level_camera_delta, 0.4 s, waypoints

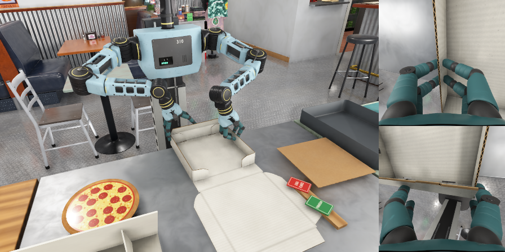R -65 557 948, 33 94 10, -88 35 -32, 112, tips 17 -68 130, 19 67 131, -19 66 131, -19 -66 131. L 169 585 918, 30 95 9, -91 31 -29, 0, tips 19 8 125, 19 -7 126, -19 -5 125, -19 9 127. Base. Camera 622, -2 50 87, 100 5 0

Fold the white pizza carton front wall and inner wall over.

R506513497497503511492t503503501i500487504m500499500r500500500 L497500501500501500500t500496498i500518488m500515491r500476485 B500500500
